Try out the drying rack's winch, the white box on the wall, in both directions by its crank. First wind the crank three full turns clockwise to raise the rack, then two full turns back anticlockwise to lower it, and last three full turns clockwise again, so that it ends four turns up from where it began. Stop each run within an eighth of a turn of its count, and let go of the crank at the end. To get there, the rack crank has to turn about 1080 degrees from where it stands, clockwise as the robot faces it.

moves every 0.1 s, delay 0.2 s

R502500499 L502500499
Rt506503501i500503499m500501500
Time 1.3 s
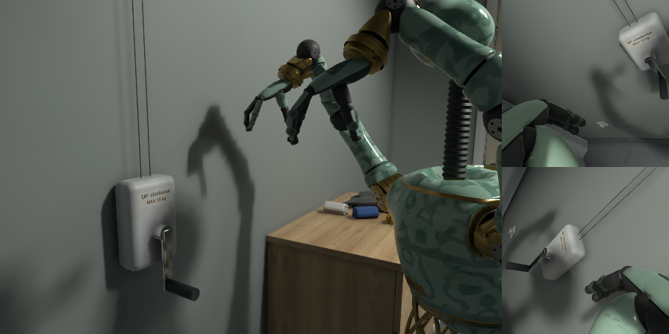C509 R512509473500600500402500481081t513490603i518589604m503590605e565504502 L528509390500600500598500519081t513510603i518411604m503411605e586501370

Rt531522501i501508497m500508499
Rt549548489i503521488m500519496
Rt544570472i504527481m500530487
Rt512577460i504524481m500529483
Rt488558467i502514486m500516489
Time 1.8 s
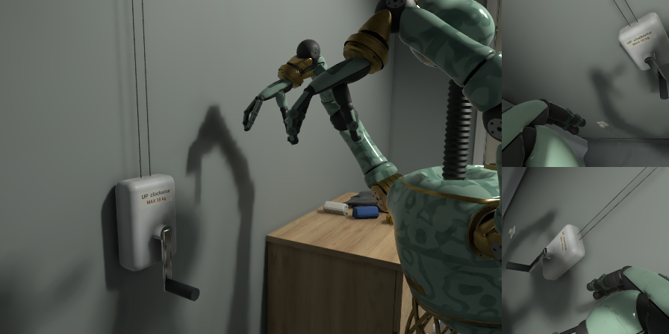C509 R512509473500600500402500481078t541507604i519597601m503598605e565504502 L528509390500600500598500519081t513510603i518411604m503411605e586501370

Rt483530483i501504496m500510492
Ri500498502m500503497
Rt497501500i499483510m501493505
Rt501498501i498464511m501470513
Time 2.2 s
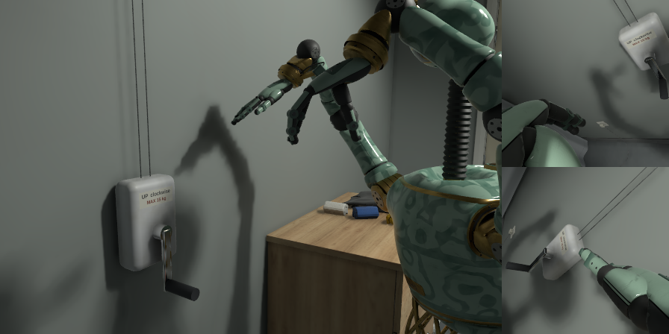C509 R512509473500600500402500481027t554583564i522619584m503625590e565504502 L528509390500600500598500519081t513510603i518411604m503411605e586501370

Rt503496502i498456502m501453508
Ri498466495m500455499
Rt502498501i499483493
Ri500494496m500489495
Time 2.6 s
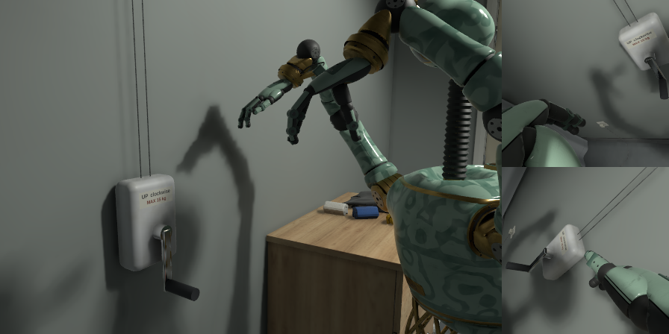C509 R512509473500600500402500481000t552583565i520585595m504599600e565504502 L528509390500600500598500519081t513510603i518411604m503411605e586501370

Rt500500501m500496498
Rt501499501i500498501
Rt506487508i500492505
Rt505488507i500491505
